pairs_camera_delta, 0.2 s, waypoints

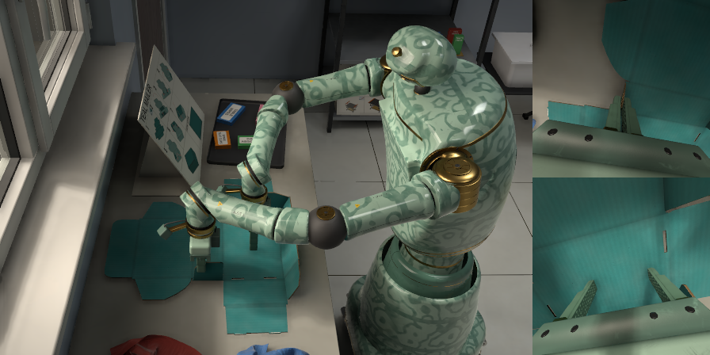R -36 149 1726, -3 77 63, -5 -63 77, 90. L -158 214 1561, -5 77 64, -5 -64 77, 5. Base. Camera 1941, 4 -77 -63

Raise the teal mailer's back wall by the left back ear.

R: position x=+0 y=+8 z=+7 rotation rx=+0.2 ry=+0.2 rz=-0.2 grip=+1 | L: position x=-2 y=+1 z=+1 rotation rx=+0.0 ry=+0.3 rz=-0.4 grip=-1 | base forward=+0 left=+0 turn_left=+0.0
